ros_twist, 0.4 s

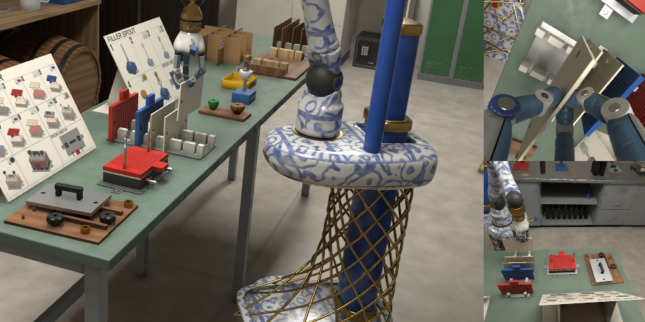R 476 2 1071, 1 -1 -100, 86 -51 1, 0, tips 0 -11 146, 5 4 146, -6 4 146. Base. Camera 775 1931 1635, -23 -90 -38, -97 21 8

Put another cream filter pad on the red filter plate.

twist: {linear: {x: 0.044, y: 0.079, z: 0.114}, angular: {x: -0.26, y: -0.42, z: -0.02}}
gripper: {position: 0.004}
thumb: {thumb_x: 0.000, thumb_y: 0.000, thumb_z: 0.000}
index: {index_x: 0.000, index_y: 0.000, index_z: 0.000}
middle: {middle_x: 0.000, middle_y: 0.000, middle_z: 0.000}
cmd_vel: {linear: {x: 0.000, y: 0.000}, angular: {z: 0.000}}
